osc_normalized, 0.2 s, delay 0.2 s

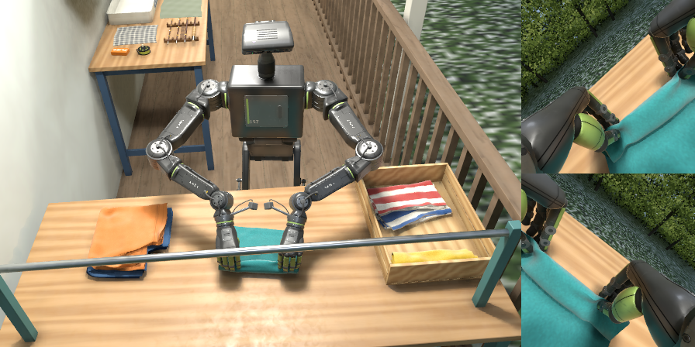R 622 -83 852, 21 9 -97, 96 18 22, 2, tips 17 31 125, 22 49 125, 3 48 126, -13 47 121, -27 49 109. L 621 74 853, 21 -10 -97, -96 17 -23, 5, tips 18 -27 125, 25 -46 124, 4 -48 126, -13 -47 121, -27 -48 109. Base. Camera 1587 90 2119, -75 -6 -66, -6 100 -3

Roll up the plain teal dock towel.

[-0.033, 0.006, 0.020, -0.005, -0.120, -0.016, 1.00, 0.000, 0.000, 0.000, 0.000, 0.000, 0.000, 0.000, 0.000, 0.000, 0.000, 0.000, 0.000, 0.000, 0.000, 0.000, -0.032, 0.002, 0.017, -0.007, -0.120, -0.004, 1.00, 0.000, 0.000, 0.000, 0.000, 0.000, 0.000, 0.000, 0.000, 0.000, 0.000, 0.000, 0.000, 0.000, 0.000, 0.000, 0.000, 0.000, 0.000]
